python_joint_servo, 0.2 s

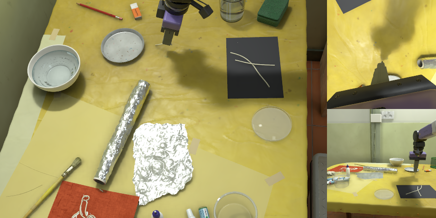R joints -68 80 -94 33 -96 65 -165, 390 761 787, 1 25 -97, -100 4 0, 0. Torso joints 359. Camera -418 543 1789, 49 17 -85, 15 -98 -10
arm.servo_j([-1.182, 1.391, -1.646, 0.582, -1.676, 1.133, -2.875])
arm.gripper.move(0.000)
torso.move(0.359)

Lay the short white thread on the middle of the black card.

arm.servo_j([-1.145, 1.399, -1.659, 0.666, -1.689, 1.138, -2.824])
